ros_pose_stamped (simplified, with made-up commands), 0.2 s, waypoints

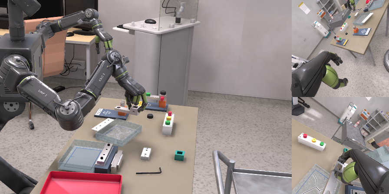R 526 -246 143, 1 1 -100, 88 -47 0, 28, tips 15 26 124, 24 68 125, 7 68 125, -10 42 56, -22 42 51. L 390 384 200, 1 0 -100, -70 71 0, 53, tips 15 -13 124, 23 -81 125, 6 -81 125, -10 -40 66, -22 -39 59. Base. Camera 391 -1674 759, 11 92 -37, 99 -10 5
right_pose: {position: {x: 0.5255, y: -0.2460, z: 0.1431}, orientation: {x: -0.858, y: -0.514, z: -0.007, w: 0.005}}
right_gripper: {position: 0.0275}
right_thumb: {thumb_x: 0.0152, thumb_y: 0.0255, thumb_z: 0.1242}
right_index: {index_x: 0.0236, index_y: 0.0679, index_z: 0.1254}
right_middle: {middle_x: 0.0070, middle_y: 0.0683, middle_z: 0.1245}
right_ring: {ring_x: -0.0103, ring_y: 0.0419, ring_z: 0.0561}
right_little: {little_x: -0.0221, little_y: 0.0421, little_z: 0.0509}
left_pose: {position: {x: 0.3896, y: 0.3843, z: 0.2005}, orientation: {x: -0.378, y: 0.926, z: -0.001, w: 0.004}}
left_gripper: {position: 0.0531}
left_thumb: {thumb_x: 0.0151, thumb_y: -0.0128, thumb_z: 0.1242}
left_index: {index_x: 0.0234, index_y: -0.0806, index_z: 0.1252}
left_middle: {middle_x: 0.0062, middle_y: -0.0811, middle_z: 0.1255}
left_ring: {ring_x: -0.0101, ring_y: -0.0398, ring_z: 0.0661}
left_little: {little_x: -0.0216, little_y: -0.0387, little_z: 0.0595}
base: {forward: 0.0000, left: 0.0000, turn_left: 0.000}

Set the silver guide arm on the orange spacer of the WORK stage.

right_pose: {position: {x: 0.5093, y: -0.1490, z: 0.1419}, orientation: {x: -0.830, y: -0.558, z: -0.006, w: 0.011}}
right_gripper: {position: 0.0130}
right_thumb: {thumb_x: 0.0187, thumb_y: 0.0587, thumb_z: 0.1115}
right_index: {index_x: 0.0212, index_y: 0.0495, index_z: 0.1194}
right_middle: {middle_x: 0.0060, middle_y: 0.0537, middle_z: 0.1191}
right_ring: {ring_x: -0.0100, ring_y: 0.0418, ring_z: 0.0564}
right_little: {little_x: -0.0216, little_y: 0.0417, little_z: 0.0511}
left_pose: {position: {x: 0.3891, y: 0.3843, z: 0.2002}, orientation: {x: -0.381, y: 0.925, z: -0.002, w: 0.005}}
left_gripper: {position: 0.0540}
left_thumb: {thumb_x: 0.0153, thumb_y: -0.0121, thumb_z: 0.1242}
left_index: {index_x: 0.0233, index_y: -0.0814, index_z: 0.1251}
left_ring: {ring_x: -0.0101, ring_y: -0.0405, ring_z: 0.0652}
left_little: {little_x: -0.0214, little_y: -0.0392, little_z: 0.0593}
base: {forward: 0.0003, left: -0.0008, turn_left: -0.001}
